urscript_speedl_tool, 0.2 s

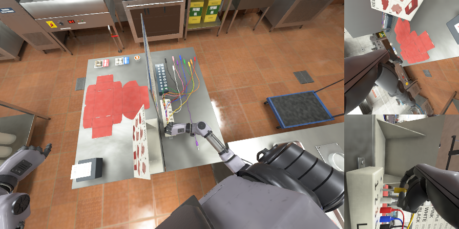R -37 753 214, -70 42 58, -71 -34 -62, 1, tips 14 34 108, 22 56 109, 5 45 62, -12 43 55, -28 41 51. L -573 490 19, -77 49 40, -59 -33 -74, 71, tips 15 12 123, 26 -104 124, 5 -44 74, -11 -40 66, -27 -37 59. Base. Head -34 69. Camera 843, 0 93 36, 100 0 0

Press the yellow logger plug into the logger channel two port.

speedl(in_tool([0.000, 0.000, 0.000, 0.00, 0.00, 0.00]), a=5) # right
rq_move(255) # right
set_thumb([0.000, 0.000, 0.000]) # right
set_index([0.000, 0.000, 0.000]) # right
set_middle([0.000, 0.000, 0.000]) # right
set_ring([0.000, 0.000, 0.000]) # right
set_little([0.000, 0.000, 0.000]) # right
speedl(in_tool([0.000, 0.000, 0.000, 0.00, 0.00, 0.00]), a=5) # left
rq_move(65) # left
set_thumb([0.000, 0.000, 0.000]) # left
set_index([0.000, 0.000, 0.000]) # left
set_middle([0.000, 0.000, 0.000]) # left
set_ring([0.000, 0.000, 0.000]) # left
set_little([0.000, 0.000, 0.000]) # left
set_base([0.000, 0.000, 0.00])
set_head([0.00, 0.00])
